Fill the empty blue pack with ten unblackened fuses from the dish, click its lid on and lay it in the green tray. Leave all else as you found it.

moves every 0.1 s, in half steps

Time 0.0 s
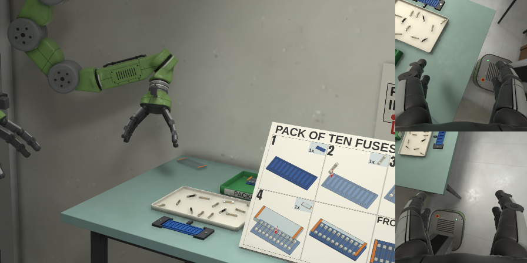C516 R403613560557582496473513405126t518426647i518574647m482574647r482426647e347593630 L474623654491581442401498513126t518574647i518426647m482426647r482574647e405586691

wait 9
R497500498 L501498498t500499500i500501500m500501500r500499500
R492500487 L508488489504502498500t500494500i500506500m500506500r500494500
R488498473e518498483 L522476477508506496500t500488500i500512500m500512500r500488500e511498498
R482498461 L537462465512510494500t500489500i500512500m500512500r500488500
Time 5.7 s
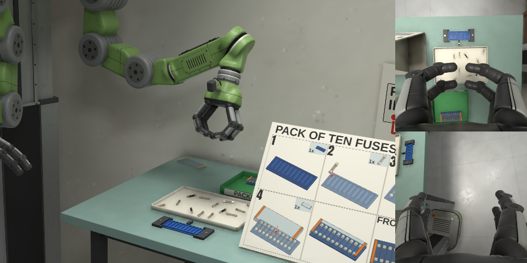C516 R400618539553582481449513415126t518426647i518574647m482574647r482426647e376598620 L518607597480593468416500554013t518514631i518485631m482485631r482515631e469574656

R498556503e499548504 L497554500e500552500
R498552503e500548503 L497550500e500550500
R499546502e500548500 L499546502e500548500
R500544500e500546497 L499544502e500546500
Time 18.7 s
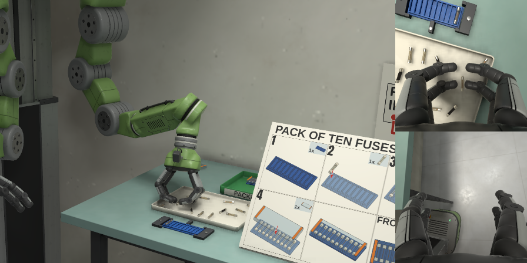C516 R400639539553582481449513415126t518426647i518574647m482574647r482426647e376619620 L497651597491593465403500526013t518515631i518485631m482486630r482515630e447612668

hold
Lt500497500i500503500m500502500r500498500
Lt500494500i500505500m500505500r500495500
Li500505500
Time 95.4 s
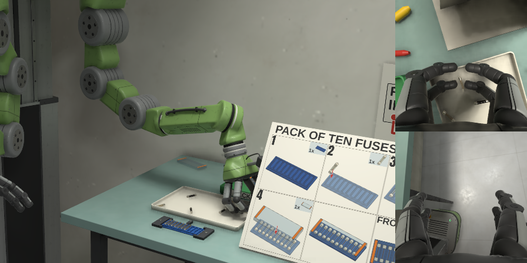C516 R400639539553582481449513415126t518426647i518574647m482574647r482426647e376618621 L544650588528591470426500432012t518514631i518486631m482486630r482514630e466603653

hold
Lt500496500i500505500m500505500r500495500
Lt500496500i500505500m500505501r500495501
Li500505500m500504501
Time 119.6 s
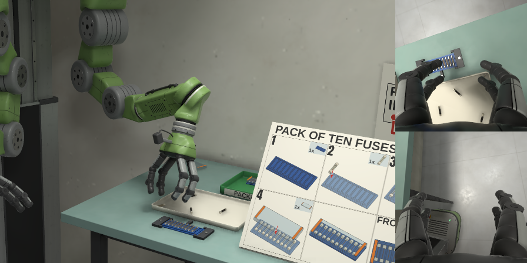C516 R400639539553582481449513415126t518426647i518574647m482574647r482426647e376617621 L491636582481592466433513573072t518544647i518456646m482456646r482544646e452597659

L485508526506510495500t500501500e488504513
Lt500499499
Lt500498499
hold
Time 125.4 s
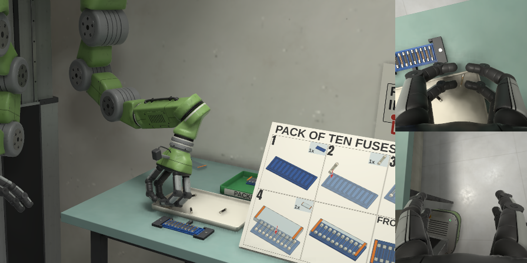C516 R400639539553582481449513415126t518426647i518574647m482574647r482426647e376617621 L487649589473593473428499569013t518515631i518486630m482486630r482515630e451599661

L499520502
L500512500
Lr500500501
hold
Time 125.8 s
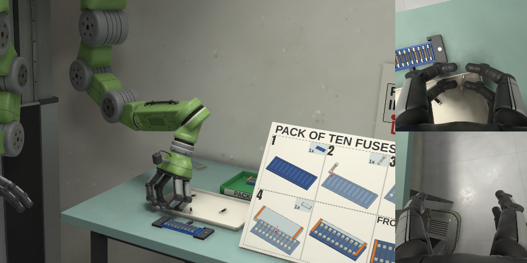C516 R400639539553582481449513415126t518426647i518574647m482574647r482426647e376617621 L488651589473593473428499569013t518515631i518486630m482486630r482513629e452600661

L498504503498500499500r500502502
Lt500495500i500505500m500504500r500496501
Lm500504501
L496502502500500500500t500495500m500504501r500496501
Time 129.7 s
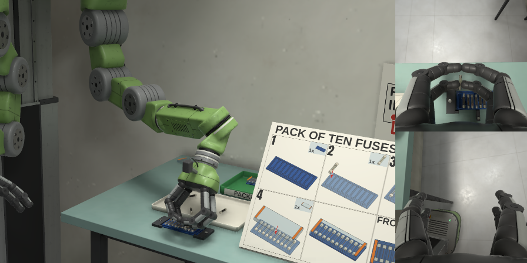C516 R400639539553582481449513415126t518426647i518574647m482574647r482426647e376617621 L502643547472583453414500552000t518507630i518494630m482491631r482507630e470592636

hold
hold
L513506522t500498499i500502499m500504498r500496498
L524512541499500502500i500503498m500505497
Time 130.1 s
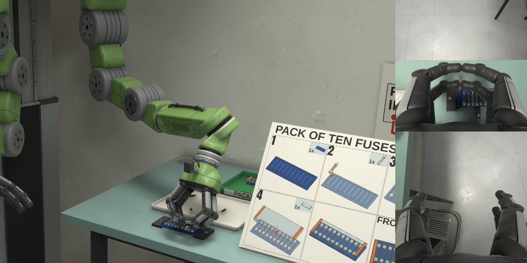C516 R400639539553582481449514415126t518426647i518574647m482574647r482426647e376617621 L504644550472584453414500552000t518507629i518494629m482491630r482507630e470592637

L527514548
L521510538t500499500i500501500m500503499r500498499
L513512522
L503514510
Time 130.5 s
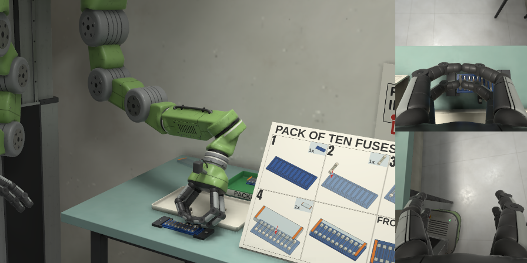C516 R400639539553582481449513415126t518426647i518574647m482574647r482426647e376617621 L508647556471583452414500552000t518507630i518494630m482491631r482508630e472594641

L499512502m500502498
L499506502i500501499
L501502506
L503500510
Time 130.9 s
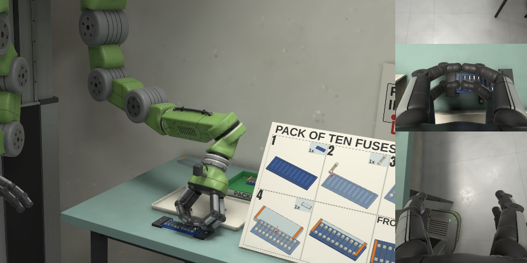C516 R400639539553582481449513415126t518426647i518574647m482574647r482426647e376617621 L508648557471583452414500552000t518507630i518493630m482491630r482508630e472594641

L503500510
L502500507
L500500503t500502500i500499500m500501499r500500499
Lt500505501i500495501m500498500r500504500
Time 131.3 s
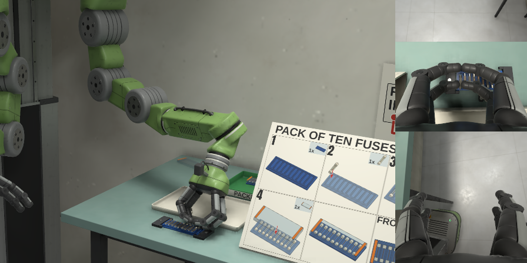C516 R400639539553582481449513415126t518426647i518574647m482574647r482426647e376617621 L508648557471583452414500552000t518507630i518493630m482490630r482508630e472594642

Lt500507501i500493501m500495501r500507501
Li500493501m500495501
Lr500507501
Lr500505501
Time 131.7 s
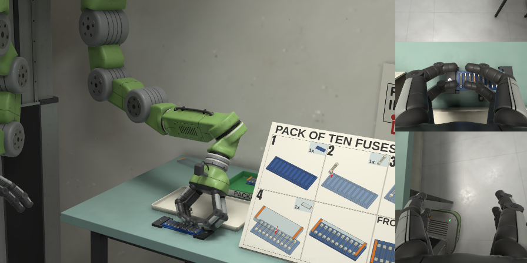C516 R400639539553582481449513415126t518426647i518574647m482574647r482426647e376617621 L509648557471583452414500552012t518514631i518486631m482486631r482514630e472594642

Lr500505502
hold
hold
hold
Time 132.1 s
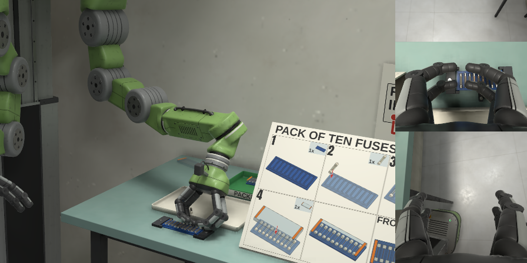C516 R400639539553582481449513415126t518426647i518574647m482574647r482426647e376617621 L508648557471583452414500552013t518514631i518485631m482486631r482515630e472594642

Lr500502502
hold
L497498500
L497490500r500501502
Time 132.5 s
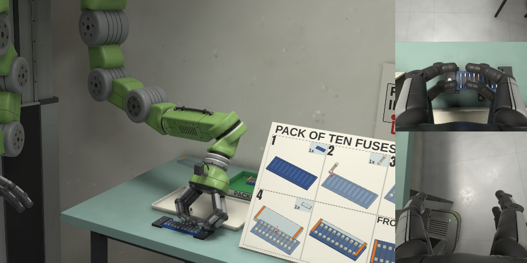C516 R400639539553582481449513415126t518426647i518574647m482574647r482426647e376617621 L508648557471583452414500552013t518514631i518485631m482486631r482516630e472594642

L497478500t500503500i500497500m500496500r500505502
L500460500t500507500i500494500m500493500r500506500
L500452500t500506500i500494500m500494500r500504499
L499454502
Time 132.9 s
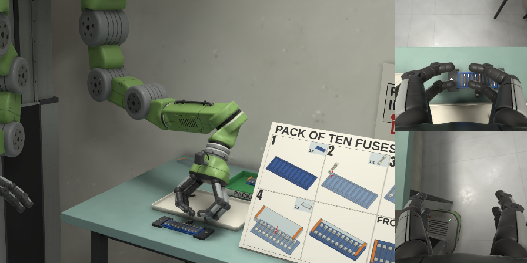C516 R400639539553582481449513415126t518426647i518574647m482574647r482426647e376617621 L508641557471583452414500552024t518520631i518480631m482480631r482521631e472592642

L499466502r500500499
L499480502
hold
hold
hold
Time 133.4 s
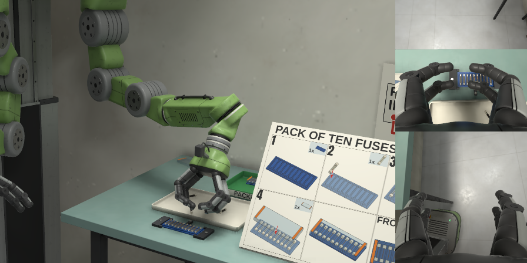C516 R400639539553582481449513415126t518426647i518574647m482574647r482426647e376617621 L508637557471583452414500552026t518521631i518479631m482479631r482521631e472590642

hold
Re500498500 L502480517500492500500t500503500i500497500m500497500r500503500e493508512
L507460533498484499500t500509501i500492500m500492500r500509500
L511438551497476500500t500510500i500490500m500490500r500510500
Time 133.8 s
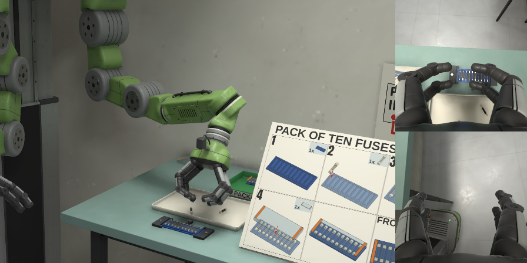C516 R400639539553582481449513415126t518426647i518574647m482574647r482426647e376617621 L509634560474583451412500547031t518524631i518477631m482477631r482523631e470591644

L512426564495470504500
L513418572494466505500t500503499
L516418578494464508500t500501500
L520418580496464512500
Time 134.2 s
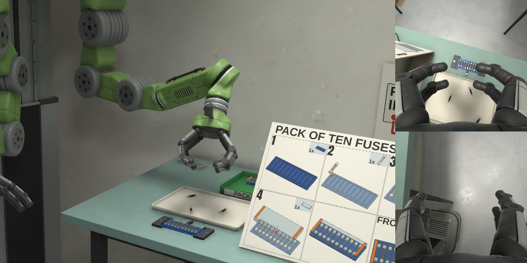C516 R400639539553582481449513415126t518426647i518574647m482574647r482426647e376617621 L513616576486580441402499522046t518531631i518469631m482469631r482531631e464590655

L520420583498464513500
L523426585498466513500
L525432589499466514500
L532442594502466514500
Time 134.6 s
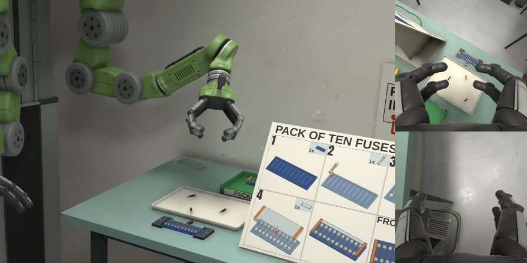C516 R400639539553582481449513415126t518426647i518574647m482574647r482426647e376617621 L518601593494577437401490497047t518531631i518469631m482469631r482531631e461586664

L538452596504466511500
L542466600506468505500
L546478602509470502500
L546494602511472498500
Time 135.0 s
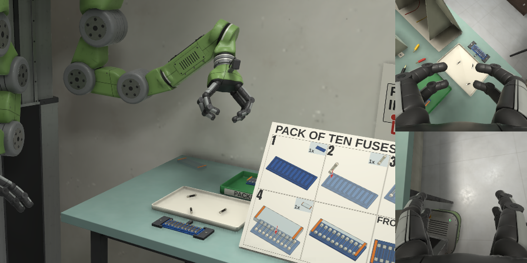C516 R400639539553582481449513415126t518426647i518574647m482574647r482426647e376617621 L527595611504579439404487477047t518531631i518469631m482469631r482531631e462587669

L546508602514474495500
L543526603514476491500
L537538601514478488500
L526550598515480486500
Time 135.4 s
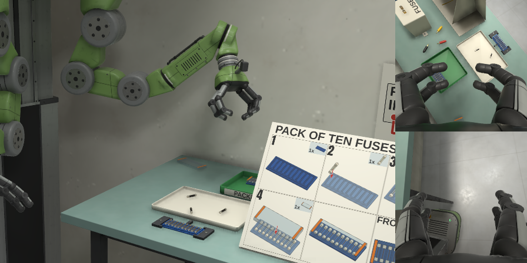C516 R400639539553582481449513415126t518426647i518574647m482574647r482426647e376617621 L537601634520584449409496458047t518531631i518469631m482469631r482531631e461589673

L515558596517482488500
L503566592516484489500
L491570588514484491500
L478572586512486494500
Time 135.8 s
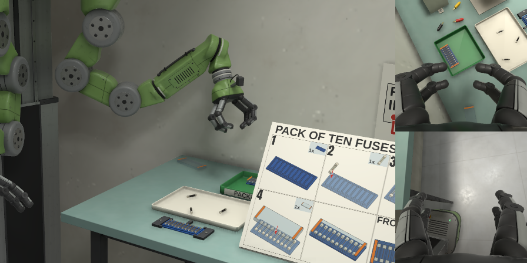C516 R400639539553582481449513415126t518426647i518574647m482574647r482426647e376617621 L537614653531586461415507448047t518531631i518469631m482469631r482531631e453598677

L466572582511486498500
L453572575509486502500
L443572569508486506500
L435568563506486509500
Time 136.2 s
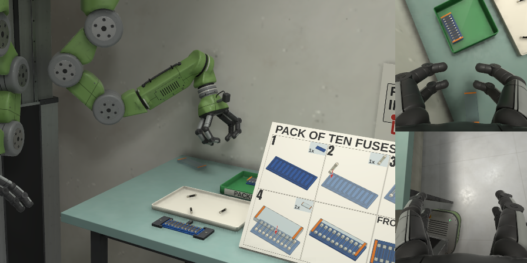C516 R400639539553582481449513415126t518426647i518574647m482574647r482426647e376617621 L529627667533589468419509441047t518531631i518469631m482469631r482531631e440606677

L430562560504488511500
L429558554503488512500
L431552545502488514500
L441540535500490513500
